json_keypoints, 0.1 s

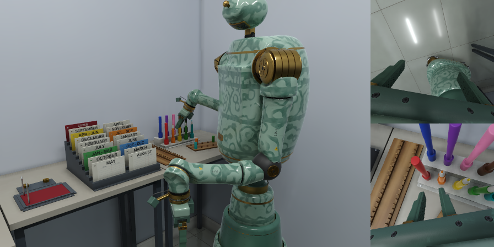R 228 -576 929, 44 -24 -86, -48 -88 0, 28. L 355 247 775, 0 0 -100, 0 -100 0, 110. Base. Camera 474 1032 1321, -17 -96 -23, -98 18 -1
{"right": {"points": [174.8, -547.3, 1033.0, 239.4, -555.1, 929.3, 216.3, -597.2, 929.3]}, "left": {"points": [354.9, 247.5, 894.8, 354.8, 182.5, 774.8, 354.8, 312.5, 774.8]}, "base": [0.0, 0.0, 0.000]}

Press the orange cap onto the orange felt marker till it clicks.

{"right": {"points": [130.4, -541.3, 1013.7, 194.9, -549.1, 910.0, 171.8, -591.2, 909.9]}, "left": {"points": [354.9, 247.5, 894.8, 354.9, 182.5, 774.8, 354.9, 312.5, 774.7]}}
